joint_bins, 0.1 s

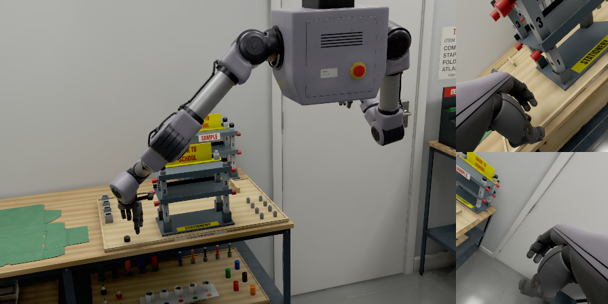R joints 13 13 127 12 -102 8, 480 -310 1250, 0 0 -100, 100 0 0, 38, tips 15 20 124, 23 73 125, 5 73 126, -11 40 66, -27 38 59. L joints -20 47 74 83 -30 -44, 308 568 926, -1 -4 -100, -99 16 1, 37, tips 15 -21 125, 23 -73 125, 5 -73 125, -11 -40 66, -27 -38 60. Torso joints 726. Base. Camera -1415 671 1738, 92 -24 -31, -26 -96 -4

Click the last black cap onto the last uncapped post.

128 128 128 128 128 128 102 128 128 128 128 128 128 128 128 128 128 128 128 128 128 128 142 122 112 123 128 128 98 128 128 128 128 128 128 128 128 128 128 128 128 128 128 128 128 128 128 128
